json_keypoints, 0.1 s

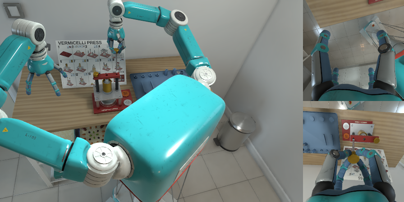R 483 -169 387, -1 1 -100, 96 27 0, 22, tips 0 -16 123, 17 0 123, 0 19 123, -19 0 123. L 449 207 409, 0 0 -100, 0 -100 0, 126, tips 0 73 123, 73 0 123, 0 -73 123, -73 0 123. Base. Camera -186 401 973, 39 -56 -73, -73 -67 12
{"right": {"points": [484.1, -170.2, 507.5, 463.4, -175.0, 387.5, 503.6, -163.7, 387.4], "thumb": [0.0, -16.0, 123.0], "index": [16.5, 0.0, 122.8], "middle": [0.0, 19.1, 122.9], "ring": [-18.8, 0.0, 122.6]}, "left": {"points": [449.1, 206.7, 529.4, 448.8, 133.6, 409.5, 448.8, 279.7, 409.4], "thumb": [0.0, 72.7, 123.1], "index": [72.8, 0.0, 123.1], "middle": [0.0, -72.8, 123.1], "ring": [-72.8, 0.0, 123.1]}, "base": [0.0, 0.0, 0.000]}

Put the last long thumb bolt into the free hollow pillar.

{"right": {"points": [483.3, -170.4, 503.0, 469.7, -173.2, 383.0, 495.6, -166.0, 382.9], "thumb": [0.0, -4.7, 117.6], "index": [1.5, 0.0, 115.0], "middle": [0.0, 2.4, 115.2], "ring": [-3.9, 0.0, 115.3]}, "left": {"points": [448.8, 206.6, 529.5, 448.7, 133.5, 409.5, 448.6, 279.6, 409.5]}, "base": [0.2, 0.0, 0.000]}
